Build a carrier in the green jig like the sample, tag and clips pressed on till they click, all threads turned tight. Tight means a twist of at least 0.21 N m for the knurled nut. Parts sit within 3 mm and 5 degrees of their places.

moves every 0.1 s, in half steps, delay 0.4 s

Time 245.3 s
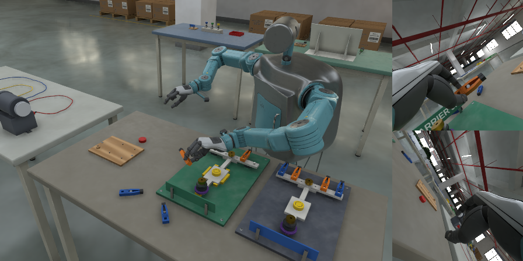C530 R471657590431571484448437443029t515517624i515577625m506544574e541620679 L497657473431570483560569540007t515470624i515439625m507455563e582609437

L571492589495568450500e545440491
Re500500500 L572496593489572448500e519436506
L570502593482572450500e486428525
L566512590476570455500e459436538
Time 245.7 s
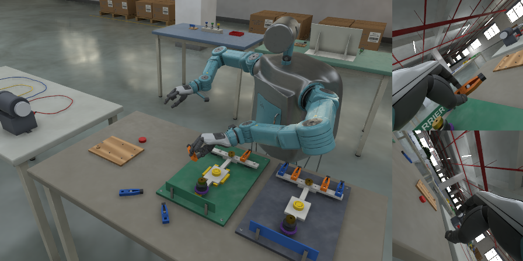C530 R471657590431571484448437443029t515517624i515577625m506544574e541620679 L506656483445583502581553523007t515470624i515439625m507455563e593601432

L557526580475560465500
L546542562479548475500e438472544
L527548536486528485500e454510521
L510544514
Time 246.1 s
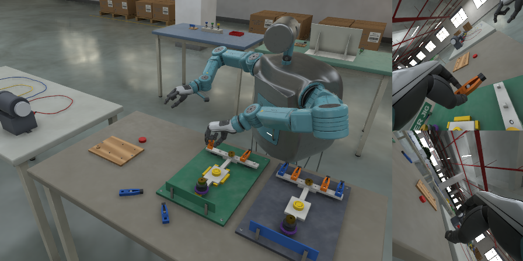C530 R471657590431571484448437443029t515517624i515577625m506544574e541620679 L523657503482598511594520473007t515470624i515439625m507455563e592588435

L502526501501502498500
hold
hold
L500500500
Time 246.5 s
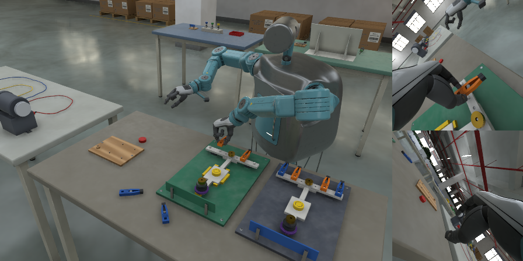C530 R471657590431571484448437443029t515517624i515577625m506544574e541620679 L531665514500600500584500445007t515470624i515439625m507455563e582588441

hold
L498502499503500499500
L494504498503498497500
L496508499503498497500
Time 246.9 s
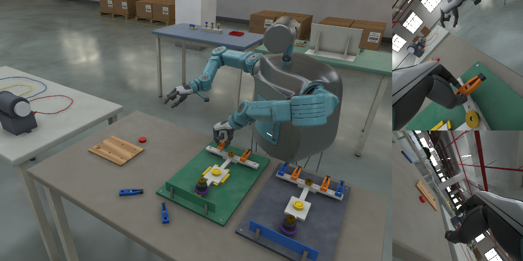C530 R471657590431571484448437443029t515517624i515577625m506544574e541620679 L531667513500600501584500445007t515470624i515439625m507455563e582589440

L498510499
L500512500
L500512500
L500512500
L500510500
